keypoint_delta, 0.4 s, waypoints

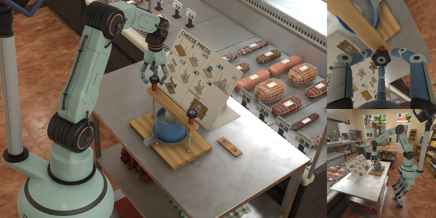R 14 1151 1547, 1 100 0, -81 0 58, 53, tips 0 -34 147, 30 17 147, -30 18 147. Base. Camera 1388, 3 65 76, 100 -4 0

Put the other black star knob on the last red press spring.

R500500500507500562493500439t500504500i496498500m504498500
